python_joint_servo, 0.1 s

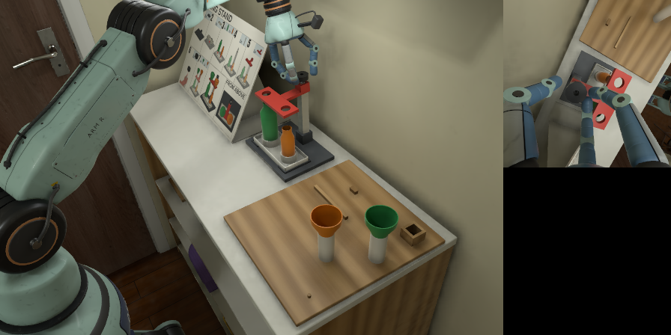R joints -23 47 38 -21 93 -154, 598 172 208, 2 -32 -95, -100 4 -3, 31, tips 0 -50 146, 9 6 148, -8 4 146. Torso joints 213. Base. Camera 115 -603 714, 31 70 -65, 87 -48 -11
arm.servo_j([-0.406, 0.818, 0.661, -0.375, 1.616, -2.690])
arm.gripper.move(0.031)
arm.move_thumb(0.000, -0.050, 0.146)
arm.move_index(0.009, 0.006, 0.148)
arm.move_middle(-0.008, 0.004, 0.146)
torso.move(0.213)
base.move(0.000, 0.000, 0.000)

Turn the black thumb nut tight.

arm.gripper.move(0.034)
arm.move_thumb(0.000, -0.049, 0.146)
arm.move_index(0.012, 0.008, 0.148)
arm.move_middle(-0.010, 0.006, 0.146)
